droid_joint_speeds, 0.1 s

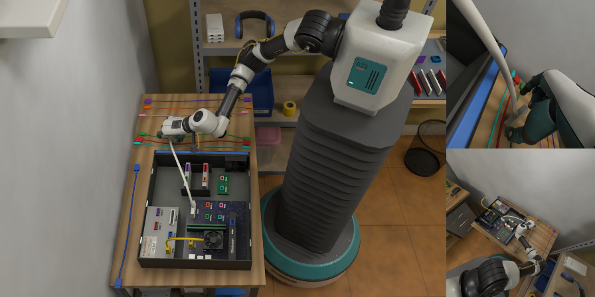R joints -25 42 93 -17 -71 85, 257 -598 51, -14 -33 -93, 42 -87 25, 41, tips 15 8 124, 15 85 125, 6 43 75, -10 40 66, -21 39 59. Torso joints 445. Base. Camera 945 29 1215, -52 -29 -81, -49 87 0

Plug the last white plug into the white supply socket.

[-0.16, -0.15, 0.06, -0.64, -0.08, 0.70, 0.57, 0.000, 0.000, 0.000, 0.000, 0.000, 0.000, 0.000, 0.000, 0.000, 0.000, 0.000, 0.000, 0.000, 0.000, 0.000, 0.000, 0.000, 0.000, 0.00]
